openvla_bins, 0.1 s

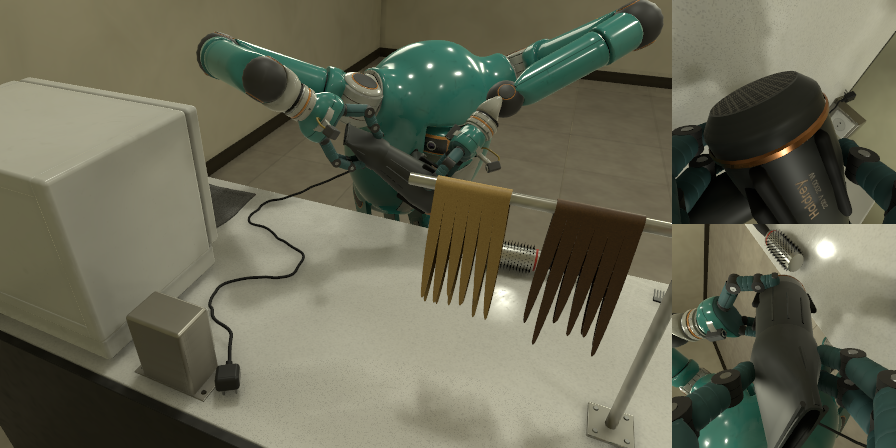R 58 -146 938, 74 38 55, -58 77 26, 44, tips 0 -30 144, 12 32 146, -12 31 146. L 184 -72 991, -66 75 -1, -7 -7 -99, 82, tips 0 49 145, 12 -54 146, -12 -45 147. Camera 632, -1 -84 -55

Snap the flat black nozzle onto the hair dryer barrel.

129 128 129 128 128 128 60 128 128 128 128 128 128 128 128 128 128 128 128 128 128 128 136 128 128 128 128 128 128 128 128 128
